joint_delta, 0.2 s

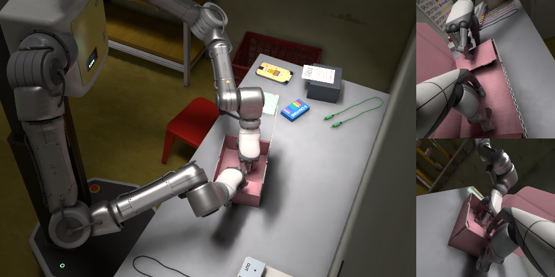R joints 12 34 -22 109 69 -56 -49, 566 -155 897, 26 27 -93, 25 91 34, 23, tips 15 25 122, 17 80 123, 6 47 77, -11 43 68. L joints 49 27 -70 93 57 -57 -2, 570 -15 856, -7 15 -99, -27 95 16, 16, tips 16 -27 122, 18 -71 121, 7 -47 80, -11 -44 71. Torso joints 850. Base. Camera 620 -1074 2152, -10 66 -74, 98 19 3

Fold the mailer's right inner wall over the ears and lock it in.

R500502502496506501495497t499500500i500495499 L498491490481497498497512t500499500i496476507m500500500r500500500 T499 B500500500
